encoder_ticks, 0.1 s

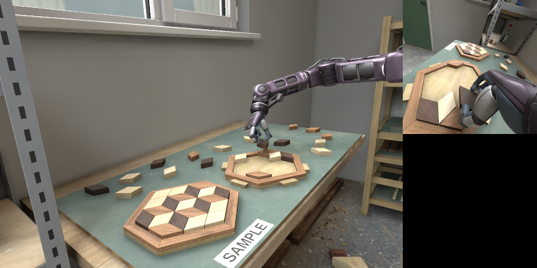R joints 81 61 -96 78 134 -60 -41, 495 -240 76, -33 30 -90, 67 75 0, 21, tips 14 16 91, 14 61 92, 5 38 53, -8 36 47, -18 35 43. Torso joints 592. Base. Camera 536 667 359, 18 -95 -26, -98 -18 -5
2974,2748,957,2932,3575,1361,1585,21,14,16,91,14,61,92,5,38,53,-8,36,47,-18,35,43,592,0,0,2048

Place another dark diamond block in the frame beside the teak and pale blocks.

2953,2683,966,2875,3587,1302,1508,5,14,19,90,14,57,91,5,37,55,-8,35,49,-18,35,44,593,0,0,2048
